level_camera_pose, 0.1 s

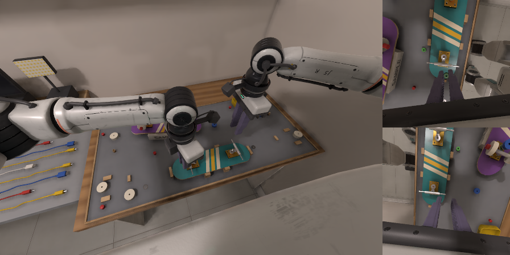R 167 403 316, 0 100 0, -26 0 97, 26. L -23 446 198, -1 100 -1, 53 0 -85, 12. Base. Camera 1349, 0 79 62, 100 0 0
R542601329500600500474500597026 L494611299499600499553500415012 B500500500

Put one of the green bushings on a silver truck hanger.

L502609304500600500533500406006
